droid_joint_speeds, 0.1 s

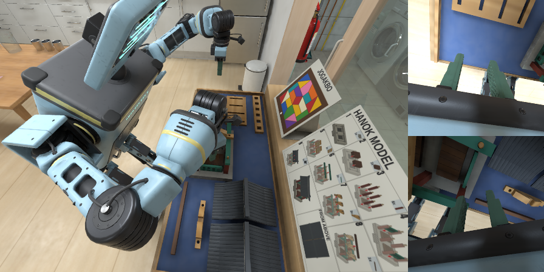R joints 133 27 -85 105 103 -97 34, 465 -83 986, 0 0 -100, 70 -71 0, 32. L joints 147 73 -89 118 109 -108 57, 402 363 1033, 0 0 -100, 15 -99 0, 39. Torso joints 349. Base. Camera 549 -438 1506, -18 62 -76, 96 27 -1

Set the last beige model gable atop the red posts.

[-0.11, 0.39, 0.02, 0.22, -0.11, -0.01, -0.94, 0.71, 0.00, 0.00, 0.00, 0.00, 0.00, 0.00, 0.00, 0.65, -0.001, 0.000, 0.000, 0.00]
